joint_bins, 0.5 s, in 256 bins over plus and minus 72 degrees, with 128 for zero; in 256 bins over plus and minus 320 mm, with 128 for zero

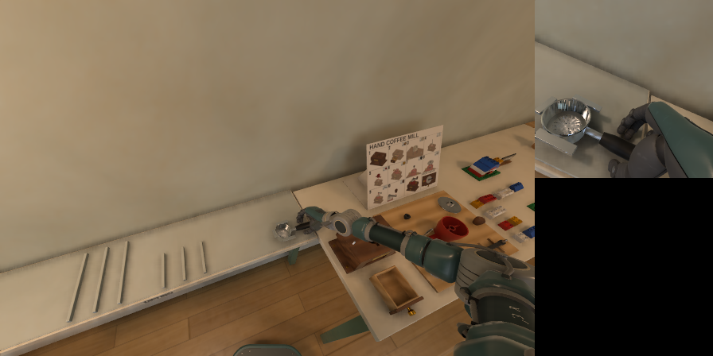R joints 46 49 -84 80 72 -15 17, 544 -151 871, -5 32 -95, 94 33 6, 37, tips 16 20 124, 24 73 125, 6 73 125, -10 40 66, -22 39 60. Torso joints 884. Base. Head 0 47. Camera 133 -5 1605, 68 0 -73, 0 -100 0

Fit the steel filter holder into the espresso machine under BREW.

128 128 128 128 128 128 128 69 128 130 128 128 125 128 128 125 128 128 128 128 128 128 128 128 128 128 128 128 128
